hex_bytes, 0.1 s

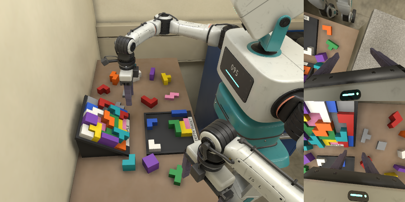R -93 663 754, 1 100 0, 4 0 100, 60. L 146 639 308, 0 100 0, 50 0 -87, 128. Base. Camera 778, 1 67 74, 100 -1 0

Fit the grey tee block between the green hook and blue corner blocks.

8C788F828802803841870800800800800800800000800800800
